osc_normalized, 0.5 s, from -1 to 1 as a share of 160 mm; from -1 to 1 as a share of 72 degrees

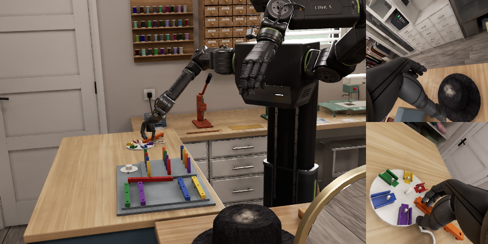R 123 -626 34, 0 -1 -100, 15 -99 1, 28, tips 13 19 104, 20 60 105, 5 60 106, -8 34 56, -18 33 50. L 537 184 398, 0 0 -100, -100 0 0, 81, tips 13 10 103, 18 -89 104, 3 -90 105, -11 -90 102, -24 -88 86. Base. Camera 1380 663 557, -74 -63 -24, -64 77 -4

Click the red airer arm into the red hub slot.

[0.261, 0.230, 0.489, -0.001, 0.002, 0.203, 0.27, 0.000, 0.000, 0.000, 0.000, 0.000, 0.000, -0.001, 0.001, -0.013, 0.000, 0.000, 0.000, 0.000, 0.000, 0.000, 0.001, -0.006, 0.000, 0.000, 0.000, 0.000, -1.00, 0.000, 0.000, 0.000, 0.000, 0.000, 0.000, 0.000, 0.000, 0.000, 0.000, 0.000, 0.000, 0.000, 0.000, 0.000, 0.000, 0.000, 0.000]
